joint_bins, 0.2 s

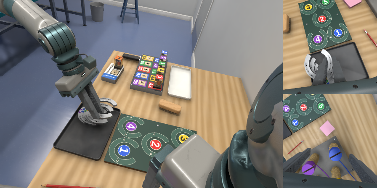R joints -27 126 18 102 120 -72 21, 532 -489 1050, 0 0 -100, 0 -100 0, 128. L joints 84 15 -93 98 75 -65 24, 614 -105 879, 19 -36 -91, -88 -47 0, 16. Torso joints 667. Camera 436 -454 1355, 53 49 -69, 76 -64 13

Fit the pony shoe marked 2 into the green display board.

128 128 128 128 128 128 128 255 130 113 128 109 132 129 123 1 128
